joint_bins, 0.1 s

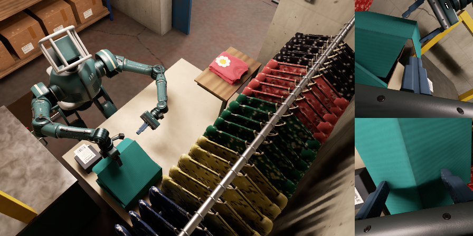R joints 117 17 -109 61 111 -85 -57, 600 -122 233, 18 2 -98, 98 12 18, 86. L joints 70 47 -69 88 155 -43 -46, 550 73 226, 18 -98 -6, -83 -18 52, 0. Torso joints 304. Base. Camera 1206 -268 1501, -39 37 -84, 66 75 3

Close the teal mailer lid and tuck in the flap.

129 129 128 130 128 128 129 200 125 126 133 124 119 128 121 0 128 128 128 128
